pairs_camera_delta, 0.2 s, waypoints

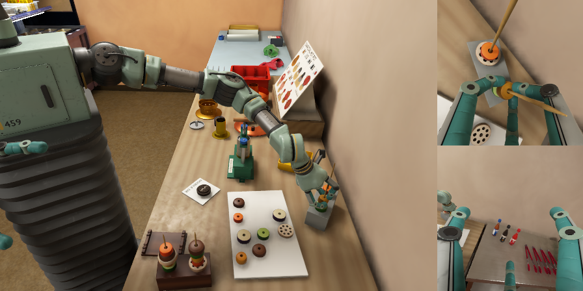R -298 58 377, 98 15 -12, -19 67 -72, 142, tips 0 -82 147, 71 41 147, -71 41 147. L 339 168 890, 58 68 45, 79 -32 -53, 21, tips 0 12 142, 22 -5 145, -20 -5 145. Base. Camera 764, -2 -82 -57

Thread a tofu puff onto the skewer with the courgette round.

R: position x=+0 y=+0 z=+0 rotation rx=+0.0 ry=+0.0 rz=-0.1 | L: position x=+1 y=+10 z=+6 rotation rx=+0.0 ry=+0.1 rz=-0.1 grip=-15 thumb thumb_x=+0 thumb_y=-1 thumb_z=+0 index index_x=-16 index_y=+2 index_z=-6 middle middle_x=+14 middle_y=+1 middle_z=-5 | base forward=+0 left=+0 turn_left=+0.0
